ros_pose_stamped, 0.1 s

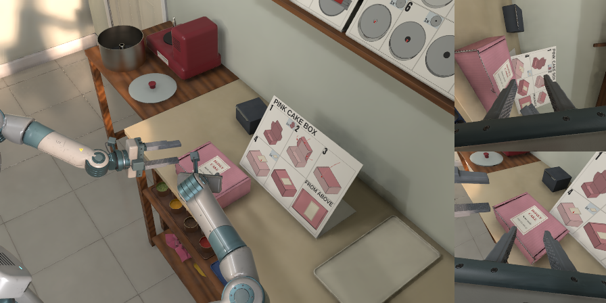R 745 -28 984, 64 42 -64, 55 -84 1, 60. L 740 103 1013, 87 -44 -20, 21 -4 98, 60. Base. Camera -15 -751 2156, 54 45 -71, 64 -77 0
right_pose: {position: {x: 0.7450, y: -0.0281, z: 0.9840}, orientation: {x: -0.868, y: -0.259, z: -0.407, w: 0.118}}
right_gripper: {position: 0.0595}
left_pose: {position: {x: 0.7398, y: 0.1029, z: 1.0128}, orientation: {x: 0.649, y: 0.425, z: 0.316, w: 0.547}}
left_gripper: {position: 0.0598}
base: {forward: 0.0000, left: 0.0000, turn_left: 0.000}

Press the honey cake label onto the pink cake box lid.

finished: true
